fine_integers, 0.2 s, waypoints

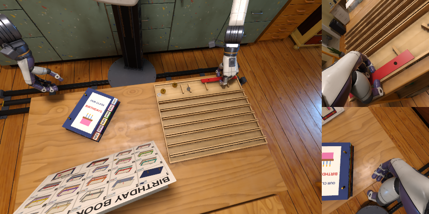R 529 -153 102, -16 59 -79, 67 -52 -53, 31, tips 15 24 124, 21 70 125, 4 70 125, -13 71 121, -27 73 109. L 330 581 14, 0 0 -100, -96 -28 0, 9, tips 18 -29 107, 18 -62 107, 6 -44 68, -10 -40 60, -21 -40 54. Base. Camera 815 269 656, -40 3 -92, -11 99 8
52876,-15273,10201,-22854,-9753,-1121,3093,1509,2399,12408,2092,6954,12500,388,7029,12509,-1262,7064,12145,-2736,7271,10902,32970,58103,1433,25099,-18803,-15,866,1759,-2910,10738,1787,-6201,10749,642,-4352,6761,-986,-4003,5999,-2115,-3963,5435,0,0,0

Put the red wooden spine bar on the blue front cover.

52879,-15270,10202,-22849,-9752,-1127,3080,1506,2406,12408,2088,6963,12485,390,7025,12512,-1260,7068,12142,-2727,7270,10903,32971,58104,1732,25092,-18817,-19,0,1755,-3584,10367,1856,-5635,10443,641,-4351,6503,-988,-4113,5728,-2093,-3983,5305,-1,0,1
